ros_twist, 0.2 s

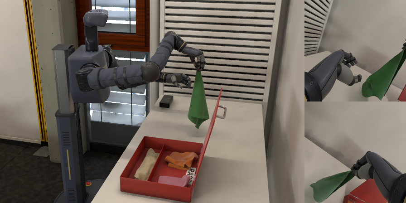R 633 -52 1198, 29 -13 -95, 94 -16 31, 0, tips 13 41 125, 20 52 126, 4 51 126, -13 47 122, -28 49 110. L 567 136 1039, 53 -79 -31, -84 -45 -31, 40, tips 15 -19 124, 21 -74 125, 4 -75 126, -13 -75 122, -28 -77 109. Base. Camera 481 -1882 1747, -5 92 -38, 100 6 0

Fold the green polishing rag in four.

right_twist: {linear: {x: 0.000, y: 0.000, z: 0.000}, angular: {x: -0.03, y: -0.01, z: 0.00}}
right_gripper: {position: 0.000}
right_thumb: {thumb_x: 0.000, thumb_y: 0.000, thumb_z: 0.000}
right_index: {index_x: 0.000, index_y: 0.000, index_z: 0.000}
right_middle: {middle_x: 0.000, middle_y: 0.000, middle_z: 0.000}
right_ring: {ring_x: 0.000, ring_y: 0.000, ring_z: 0.000}
right_little: {little_x: 0.000, little_y: 0.000, little_z: 0.000}
left_twist: {linear: {x: -0.050, y: -0.046, z: -0.058}, angular: {x: -0.27, y: 0.15, z: 0.46}}
left_gripper: {position: 0.041}
left_thumb: {thumb_x: 0.000, thumb_y: 0.000, thumb_z: 0.000}
left_index: {index_x: 0.000, index_y: 0.000, index_z: 0.000}
left_middle: {middle_x: 0.000, middle_y: 0.000, middle_z: 0.000}
left_ring: {ring_x: 0.000, ring_y: 0.000, ring_z: 0.000}
left_little: {little_x: 0.000, little_y: 0.000, little_z: 0.000}
cmd_vel: {linear: {x: 0.000, y: 0.000}, angular: {z: 0.00}}
